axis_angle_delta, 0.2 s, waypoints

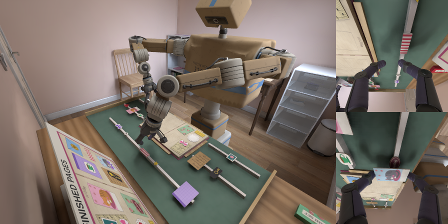R 289 -212 58, -3 42 -91, -100 -7 0, 73, tips 0 -46 146, 0 43 147. L 518 3 63, -1 -42 -91, 100 4 -3, 27, tips 0 22 146, 0 -22 147. Base. Camera 798 448 524, -58 -63 -52, -74 67 2

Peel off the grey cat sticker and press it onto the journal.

right position: 0.3 4.9 -0.1; rotation: 0.25 -0.10 0.96 1.6; gripper: 5.8; thumb: 0.0 0.3 0.0; index: 0.0 -0.3 0.0
left position: 2.6 2.3 -0.4; rotation: 0.01 -0.53 -0.85 2.8; gripper: 2.8; index: 0.0 0.0 0.0
